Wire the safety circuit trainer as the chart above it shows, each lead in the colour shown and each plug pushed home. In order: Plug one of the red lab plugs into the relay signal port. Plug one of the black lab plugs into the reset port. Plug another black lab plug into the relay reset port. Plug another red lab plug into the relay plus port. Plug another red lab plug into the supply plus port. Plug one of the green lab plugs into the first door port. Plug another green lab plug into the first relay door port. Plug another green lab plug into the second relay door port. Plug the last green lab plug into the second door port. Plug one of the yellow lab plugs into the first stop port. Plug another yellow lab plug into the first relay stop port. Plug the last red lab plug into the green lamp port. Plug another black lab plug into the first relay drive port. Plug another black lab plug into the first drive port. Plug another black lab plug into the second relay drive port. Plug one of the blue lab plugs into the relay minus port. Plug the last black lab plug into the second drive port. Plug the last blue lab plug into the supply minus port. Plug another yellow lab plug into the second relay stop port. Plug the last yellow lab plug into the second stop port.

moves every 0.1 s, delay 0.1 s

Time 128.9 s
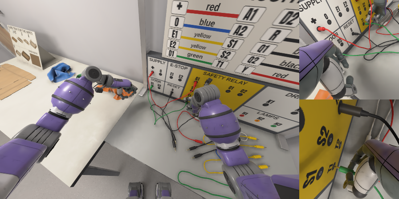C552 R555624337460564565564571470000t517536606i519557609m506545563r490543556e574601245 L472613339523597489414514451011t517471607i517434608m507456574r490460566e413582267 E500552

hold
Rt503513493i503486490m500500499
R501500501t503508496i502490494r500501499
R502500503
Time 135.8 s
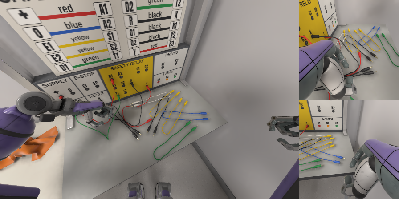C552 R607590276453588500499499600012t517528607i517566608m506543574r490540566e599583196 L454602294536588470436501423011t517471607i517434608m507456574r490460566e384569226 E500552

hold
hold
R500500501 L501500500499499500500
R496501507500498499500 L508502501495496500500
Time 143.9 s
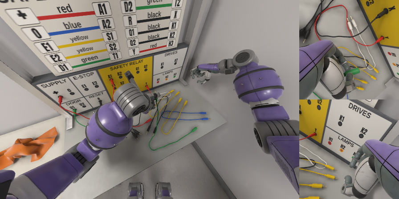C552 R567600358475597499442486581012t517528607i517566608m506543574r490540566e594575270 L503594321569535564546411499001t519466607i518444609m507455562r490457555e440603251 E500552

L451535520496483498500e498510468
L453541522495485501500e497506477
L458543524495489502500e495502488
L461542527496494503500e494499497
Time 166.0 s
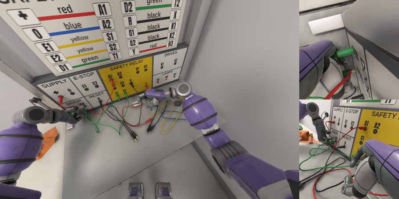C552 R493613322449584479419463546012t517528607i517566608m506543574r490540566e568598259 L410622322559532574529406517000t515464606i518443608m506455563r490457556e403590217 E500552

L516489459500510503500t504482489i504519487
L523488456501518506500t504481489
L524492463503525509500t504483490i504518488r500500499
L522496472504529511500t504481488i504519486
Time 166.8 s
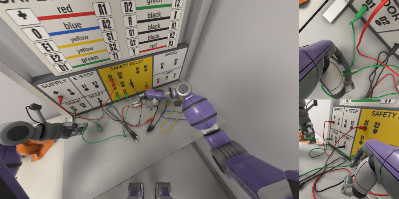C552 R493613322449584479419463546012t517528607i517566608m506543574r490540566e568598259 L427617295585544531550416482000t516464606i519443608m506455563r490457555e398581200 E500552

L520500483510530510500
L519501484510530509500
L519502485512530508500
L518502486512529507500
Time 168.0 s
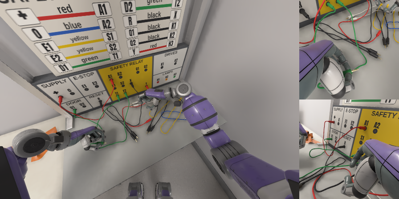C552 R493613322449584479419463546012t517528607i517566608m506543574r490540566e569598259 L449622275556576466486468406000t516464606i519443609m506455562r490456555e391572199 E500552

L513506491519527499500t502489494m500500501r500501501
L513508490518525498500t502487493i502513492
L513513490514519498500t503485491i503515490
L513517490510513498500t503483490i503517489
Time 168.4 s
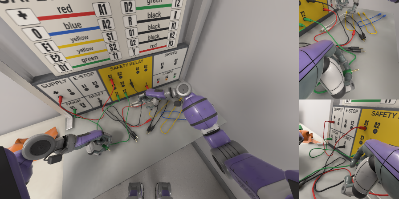C552 R493613322449584479419463546012t517528607i517566608m506543574r490540566e569598259 L455626271544584469448496415000t516464606i518443609m506455563r490457556e391572199 E500552

L508512494t503484491i503516490
L502503498501502499500t503488494i503512493m500500499r500499499
L500500500t503490495i502511494
Lt502490495
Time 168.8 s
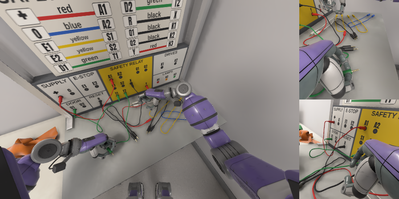C552 R493613322449584479419463546012t517528607i517566608m506543574r490540566e569598259 L457629269544585470443500418000t517464606i520443609m506455562r490456555e392573199 E500552

hold
hold
L499502501
L499504501
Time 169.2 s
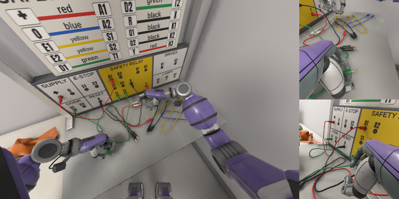C552 R493613322449584479419463546012t517528607i517566608m506543574r490540566e568598259 L457629269544585470443500418000t516464606i519443609m506455562r490456555e392573199 E500552

L500506500
L500506500
L500506500
L500506500
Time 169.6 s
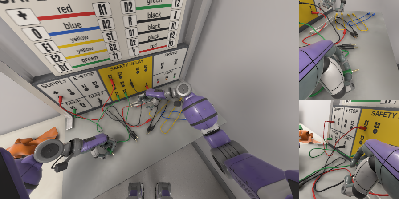C552 R493613322449584479419463546012t517528607i517566608m506543574r490540566e568598259 L456632269544585470443500418000t516464606i519443609m506455562r490456555e393574199 E500552

L500505500
L500505500
L500506500
L500506500
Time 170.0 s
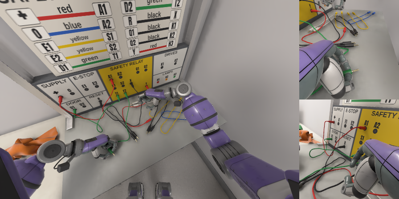C552 R493613322449584479419463546012t517528607i517566608m506543574r490540566e568598259 L457635269544585470443500418000t516464606i519443609m506455562r490456555e394576199 E500552

L500506500
L500506500
L500506500
L500504500
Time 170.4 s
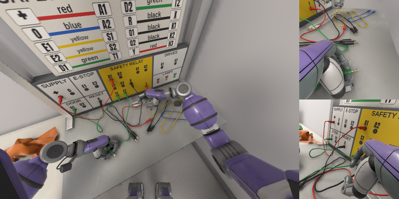C552 R493613322449584479419463546012t517528607i517566608m506543574r490540566e568598259 L457637269544585470443500418000t516464606i519443609m506455562r490456555e395577199 E500552

L500502499
hold
hold
hold
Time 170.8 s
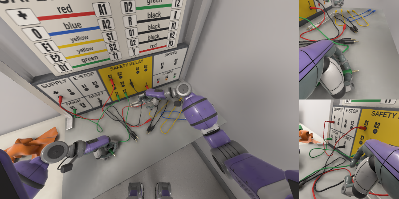C552 R493613322449584479419463546012t517528607i517566608m506543574r490540566e568598259 L457638269544585470443500418000t516464606i519443609m506455562r490456555e395577199 E500552

Lm500500501
Lt502492496i501509494m500500502r500501502
Lt502499500i500501497m500501506r500503505
Lt501505501i499494499m500502510r500501507
Lt501507500i499492499m500501509r500502508
Lt500508500i498492500m500501504r500501507
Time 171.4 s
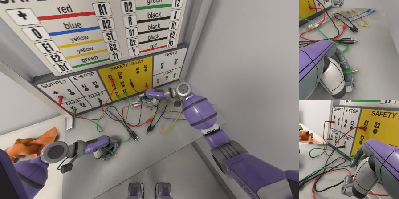C552 R493613322449584479419463546012t517528607i517566608m506543574r490540566e568598259 L457637269544585470443500418006t517468606i518438607m506457571r490459563e395577199 E500552

Lt500504500i499496500m500500503r500501506
Li500499500m500499504
Li500501500m500499504
Lm500499504
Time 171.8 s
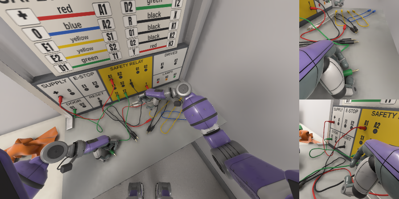C552 R493613322449584479419463546012t517528607i517566608m506543574r490540566e568598259 L457637269544585470443500418012t517472606i517434607m506456573r490460568e395577199 E500552

hold
Lm499500504
Lr500500499
L499500500
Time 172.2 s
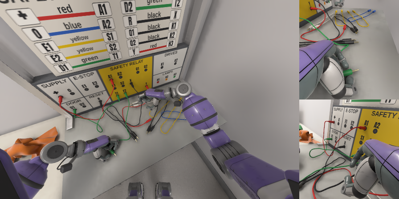C552 R493613322449584479419463546012t517528607i517566608m506543574r490540566e568598259 L456637269544585470443500418012t517472606i517434607m506457574r490460568e395577199 E500552

L497496502
L495492503m500499503r500500499
L495490504
L495489504500499500500m500500499
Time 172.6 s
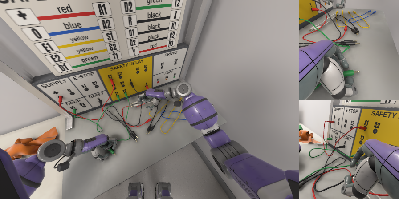C552 R493613322449584479419463546012t517528607i517566608m506543574r490540566e568598259 L455635270544585470443500418012t517472606i517434608m506457577r490460567e394575199 E500552

L495489504m500500498
L495490503
L494490503m500500499
L496492502m500500499
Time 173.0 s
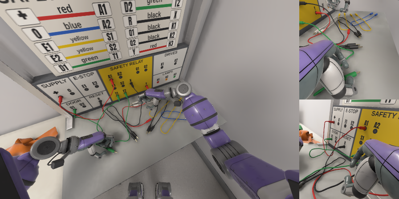C552 R493613322449584479419463546012t517528607i517566608m506543574r490540566e568598259 L452630272544585470444500417012t517472606i517434608m506456575r490460567e391572200 E500552

hold
hold
L500500501
hold
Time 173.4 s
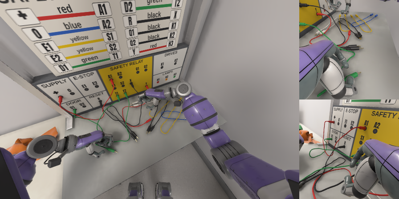C552 R493613322449584479419463546012t517528607i517566608m506543574r490540566e568598259 L452629272544585470444500417012t517472606i517434608m506456574r490460567e391572200 E500552

hold
hold
hold
hold
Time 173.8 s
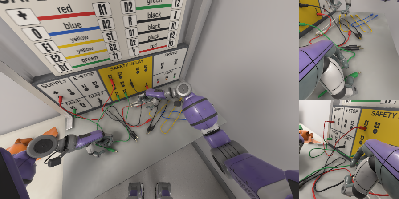C552 R493613322449584479419463546012t517528607i517566608m506543574r490540566e568598259 L452629272544585470444500417012t517472606i517434608m506456574r490460567e391572200 E500552

hold
hold
L495484498e497493496
L488467496500499500500e494484489
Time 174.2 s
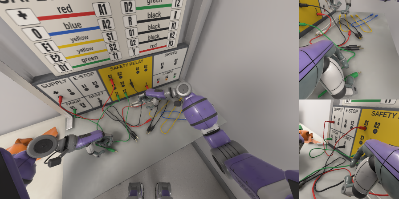C552 R493613322449584479419463546012t517528607i517566608m506543574r490540566e568598259 L451626272544585470444500417012t517472606i517434608m506456574r490460567e390571199 E500552

L472459489500494500500e499477471
L457460482500488500500e511477453
L446467476499484500500
L440474474499481500500
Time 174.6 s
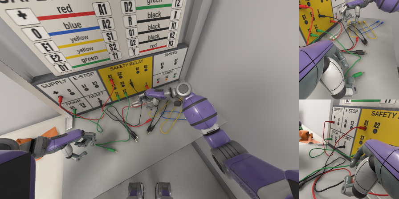C552 R493613322449584479419462545012t517528607i517566608m506543574r490540566e568598259 L435610266548585478458500409012t517472606i517434608m506456574r490460567e394562183 E500552

L436482473499479500500
L439489474500480500500
L451502479500484500500
L466514485499488500500
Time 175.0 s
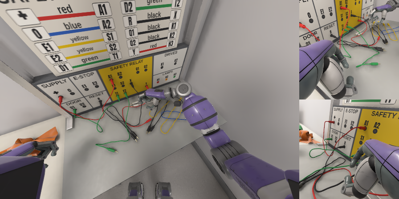C552 R493613322449584479419463546012t517528607i517566608m506543574r490540566e568598259 L411605256552585493485501401012t517472606i517434608m506456574r490460567e407560168 E500552

L482513492499493500500
hold
hold
hold
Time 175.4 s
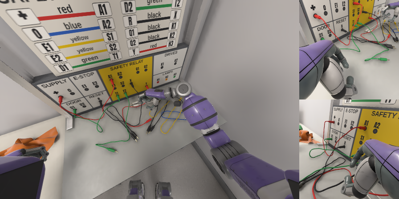C552 R493613322449584479419463546012t517528607i517566608m506543574r490540566e568598259 L406608254553585495491500400012t517472606i517434608m506456574r490460567e408561167 E500552

L499500500 B501498500
B503494500
B505488501
B508482501
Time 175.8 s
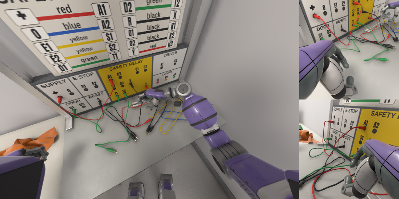C552 R493613322450584479419463546012t517528607i517566608m506543574r490540566e569598259 L406608254553585495491500400012t517472606i517434608m506456574r490460567e409561167 E500552

B511477501
B514472501
L501500501 B516468502
B516466502
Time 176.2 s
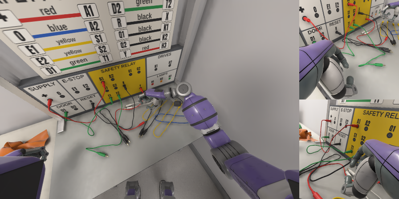C552 R493613322449584479419463546012t517528607i517566608m506543574r490540566e569598259 L406608254553585495491500400012t517472606i517434608m506456574r490460567e409561167 E500552

B516465501
B517465501
B516467502
B515469502
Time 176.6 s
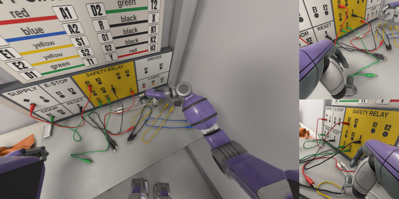C552 R493613322449584479419463546012t517528607i517566608m506543574r490540566e568598259 L406608254553585495491500400012t517472606i517434608m506456574r490460567e408561167 E500552

B513473501
B511477501
B509482501
B506487501
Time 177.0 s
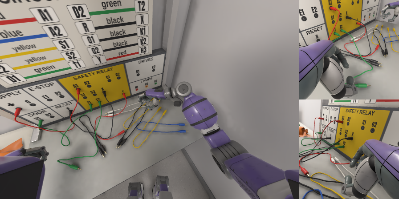C552 R493613322449584479419463546012t517528607i517566608m506543574r490540566e567598259 L406608254553585495491500400012t517472606i517434608m506456574r490460567e407561167 E500552

hold
hold
hold
hold
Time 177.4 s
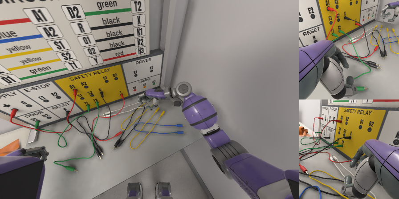C552 R493613322449584479419463545012t517528607i517566608m506543574r490540566e569598259 L406608254553585495491500400012t517472606i517434608m506456574r490460567e408561167 E500552

hold
hold
hold
hold
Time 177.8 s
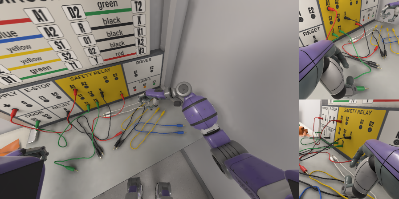C552 R493613322449584479419463546012t517528607i517566608m506543574r490540566e568598259 L406608254553585495491500400012t517472606i517434608m506456574r490460567e408561167 E500552

R486500494 L500507500
R471500486 L500515500
R457500479 L499522499
R448500475500501500500e483505496 L499527499
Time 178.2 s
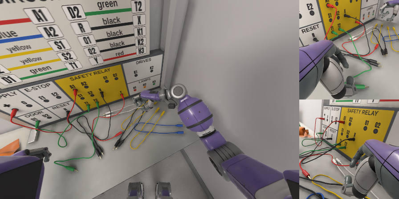C552 R482613317450584479419463545012t517528607i517566608m506543574r490540566e564600257 L406614254553585495491500400012t517472606i517434608m506456574r490460567e409563168 E500552

R441499472e488501503 L499530500
R443499472e492496511 L500529500
R451500476e493494514 L500525499
R464500482e490496510 L499519499
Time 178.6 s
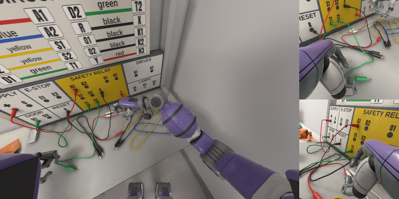C552 R458613306450584479419463546012t517528607i517566608m506543574r490540566e559599261 L406626254553585495491500400012t517472606i517434608m506456574r490460567e410568170 E500552

R480500490e492500503 L500510500
hold
hold
L500500500500499500500
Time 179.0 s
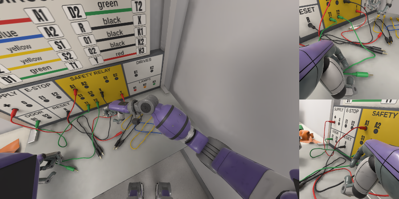C552 R453613303449584479419463546012t517528607i517566608m506543574r490540566e557598262 L406629254553585495491500400012t517472606i517434608m506456574r490460567e410569171 E500552

hold
hold
L505502501500506498500
L511506501500511497500
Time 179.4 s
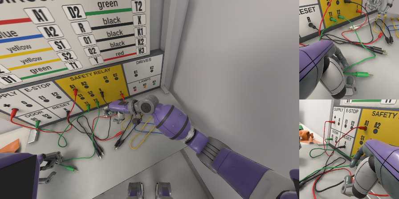C552 R453613303449584479420463546012t517528607i517566608m506543574r490540566e557598262 L406629254553585495491500400012t517472606i517434608m506456574r490460567e411569171 E500552

L515511502499511497500
L516515501499508497500
L511516501500505498500
L505515500
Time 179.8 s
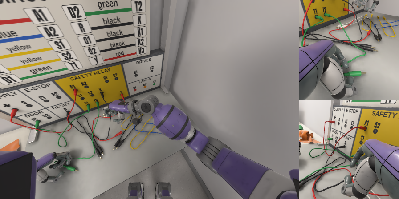C552 R453613303449584479420463546012t517528607i517566608m506543574r490540566e557598262 L413635254556582486476500403012t517472606i517434608m506456574r490460566e408572176 E500552

L502509500
hold
hold
hold
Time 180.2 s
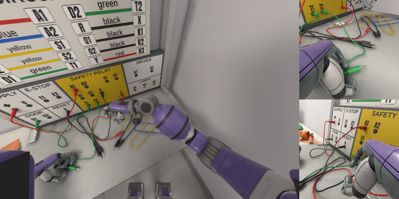C552 R453613303449584479420463546012t517528607i517566608m506543574r490540566e557598262 L413637254556582486476501403012t517472606i517434608m506456574r490460566e408573176 E500552

Lt500497500i500503500
Lt500495500i500505500
hold
Lt500497500i500505500
Li500505500
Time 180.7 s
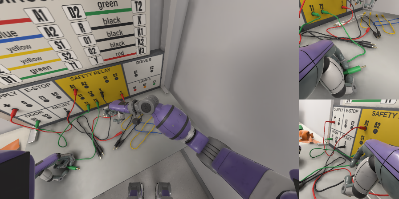C552 R453613303449584479420463546012t517528607i517566608m506543574r490540566e557598262 L413637254556582487476501403006t517468606i518438608m506457574r490460566e408573176 E500552

Lt500498500i501505500
Lt500498500i501505500
Lt500497500i501505500
Lt501497498i501505497r500500499
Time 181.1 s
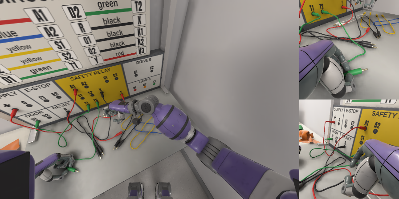C552 R453613303449584479420463546012t517528607i517566608m506543574r490540566e557598262 L413637254556582487476501403001t517466607i519443609m506457574r490460566e408573176 E500552

Lt501488493i502513492m500500497r500500497
Lt503480487i504519486
Lt502478486i503520485m500500497r500500497
Lt503478486m500500497r500500497
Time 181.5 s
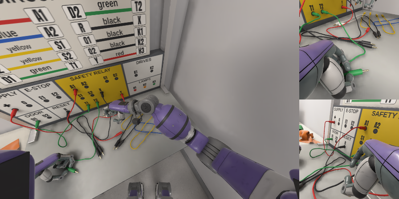C552 R453613303449584479420463546012t517528607i517566608m506543574r490540566e557598262 L413637254556582486476501403001t518466607i519444609m506457571r490460564e408573176 E500552

Lm500500497r500500497
Lm500500497r500500497
Lm500500497r500499497
hold
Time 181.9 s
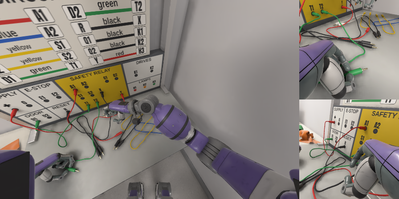C552 R453613303449584479420463546012t517528607i517566608m506543574r490540566e557598262 L413637254556582486475500403001t518466607i519444609m506456568r490460560e408573176 E500552

Lm500500497r500499498
Li503520486
Lt501485492i502512491m500500501r500500501
Lt500497497i500500497m500500506r500501506
Lt500504500i499492499m500500509
